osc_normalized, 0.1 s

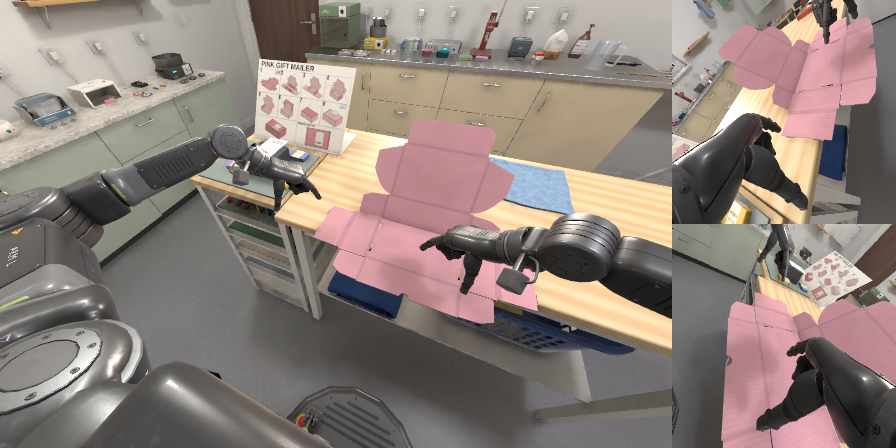R 441 -57 912, -1 12 -99, 53 84 10, 71, tips 20 -12 123, 16 106 123, 6 43 76, -10 39 68, -22 38 63. L 484 332 930, 5 -7 -100, -64 76 -8, 72, tips 15 12 123, 15 -106 123, 6 -44 74, -10 -40 66, -21 -39 59. Base. Head 24 44. Camera 98 35 1353, 61 29 -74, 41 -91 -3

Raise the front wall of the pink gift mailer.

[0.056, 0.009, -0.009, -0.013, 0.010, 0.069, -0.50, 0.000, 0.000, 0.000, 0.000, 0.000, 0.000, 0.000, 0.000, 0.000, -0.002, 0.007, -0.002, 0.000, 0.000, 0.000, -0.049, -0.095, -0.001, -0.033, -0.029, 0.000, -0.19, 0.001, -0.044, 0.001, 0.000, 0.056, 0.006, 0.000, 0.000, 0.000, 0.000, 0.000, 0.000, 0.000, 0.000, 0.000, 0.000, 0.000, 0.000, 0.000, 0.000]
